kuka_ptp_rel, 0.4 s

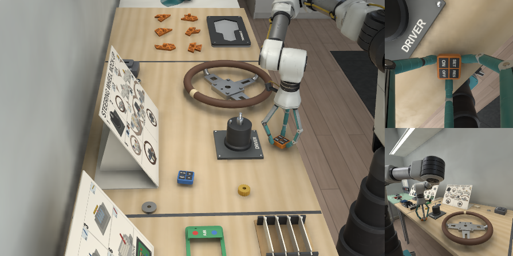R joints 98 72 -119 140 -106 75 63, 259 -234 22, 0 0 -100, -99 -12 0, 46, tips 0 -30 199, 26 15 199, -25 15 199. Torso joints 378. Base. Camera 675 1003 957, -8 -81 -58, -100 8 2

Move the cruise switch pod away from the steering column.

PTP_REL {A1 0.04, A2 -10.46, A3 4.33, A4 -0.06, A5 4.00, A6 1.59, A7 9.51}
GRIP(29.3)
